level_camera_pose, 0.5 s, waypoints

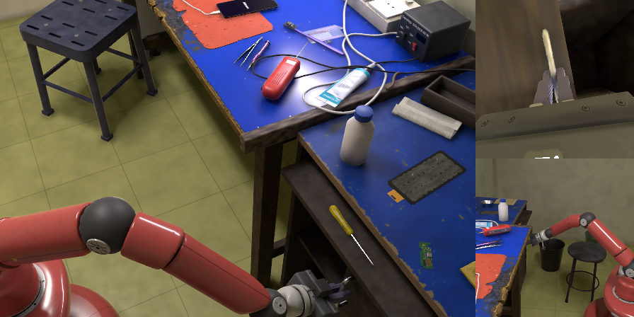R 232 1031 536, 78 48 41, -47 0 89, 10. Camera 1524, 0 74 67, 100 0 0
R558758384578548541453500589010

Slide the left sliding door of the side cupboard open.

R560758380579547539456500590050
